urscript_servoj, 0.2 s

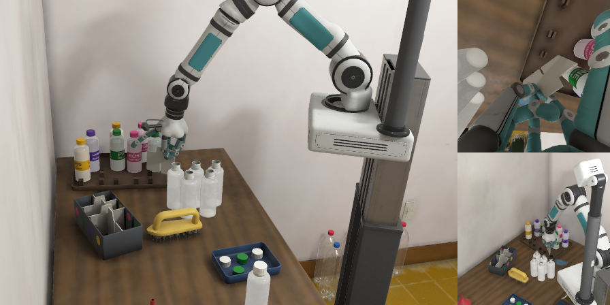R joints -4 44 104 -6 24 112, 617 25 114, 14 -4 -99, -23 -97 0, 2, tips 0 -2 145, 112 -36 129, 6 11 145, -6 11 145, 20 7 93. Torso joints 889. Base. Camera 226 1565 854, 11 -90 -41, -99 -15 6
servoj([-0.0631, 0.7621, 1.8163, -0.1059, 0.4262, 1.9620])
rq_move(251)
set_thumb([0.000, -0.002, 0.145])
set_index([0.112, -0.036, 0.129])
set_middle([0.006, 0.011, 0.145])
set_ring([-0.006, 0.011, 0.145])
set_little([0.020, 0.007, 0.093])
set_torso([0.889])
set_base([0.000, 0.000, 0.0000])

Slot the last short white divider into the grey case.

servoj([-0.0636, 0.7196, 1.8268, -0.0988, 0.4585, 1.9547])
rq_move(255)
set_thumb([0.000, 0.019, 0.129])
set_middle([-0.002, -0.001, 0.137])
set_ring([0.000, 0.000, 0.137])
